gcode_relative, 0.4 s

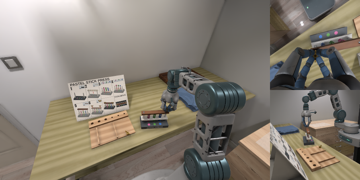R 458 -240 154, 1 -1 -100, 96 29 0, 13, tips 0 -15 158, 17 0 157, 0 17 158, -16 0 157. Base. Camera 22 136 724, 75 -24 -61, -31 -95 0

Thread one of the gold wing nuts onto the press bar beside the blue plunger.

G91 G1 X-0.1 Y0.0 Z-5.6 A0.4 B-0.4 C0.0 S0.5
